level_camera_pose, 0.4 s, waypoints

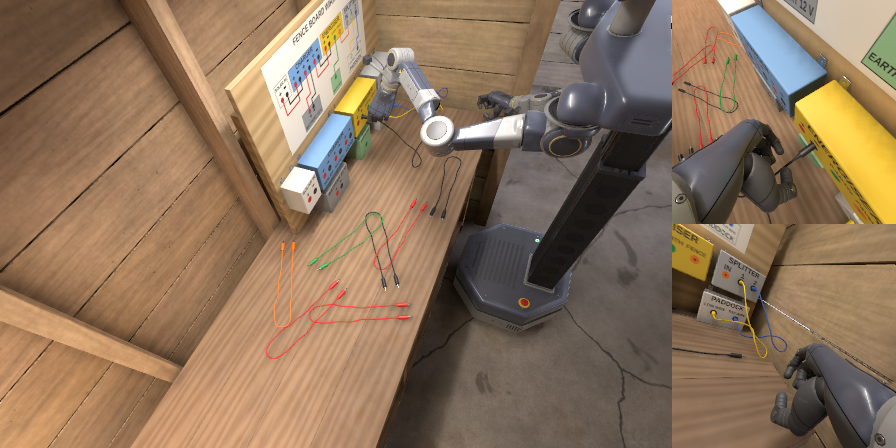R 438 966 1174, -43 85 31, -37 -48 80, 11, tips 17 29 106, 18 65 108, 6 43 74, -10 40 66, -21 39 60. L 15 826 1074, -7 84 54, 54 -42 73, 10, tips 17 -29 106, 17 -65 108, 6 -44 74, -10 -40 65, -21 -39 59. Base. Camera 1047, -13 81 58, 99 16 0
R610742544457585531463452580011t500500500i500500500m500500500r500500500l500500500 L504706519493584554554458573010t500500500i500500500m500500500r500500500l500500500 B500500500

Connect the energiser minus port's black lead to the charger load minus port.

R609742544457585531464452580011t499500500m500500499r500501499 L524704514504587548582469548010l500500501
